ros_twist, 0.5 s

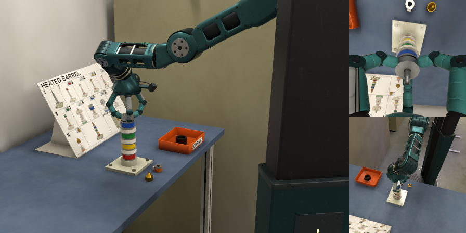R 393 424 172, 0 0 -100, -57 82 0, 36, tips 0 -26 136, 23 13 136, -22 13 136. Base. Camera -1011 436 652, 94 -11 -32, -12 -99 0

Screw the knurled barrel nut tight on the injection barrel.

twist: {linear: {x: -0.001, y: 0.000, z: 0.000}, angular: {x: 0.00, y: 0.01, z: 0.85}}
gripper: {position: 0.041}
thumb: {thumb_x: 0.000, thumb_y: -0.010, thumb_z: 0.003}
index: {index_x: 0.008, index_y: 0.007, index_z: 0.003}
middle: {middle_x: -0.010, middle_y: 0.005, middle_z: 0.003}
cmd_vel: {linear: {x: 0.000, y: 0.000}, angular: {z: 0.000}}
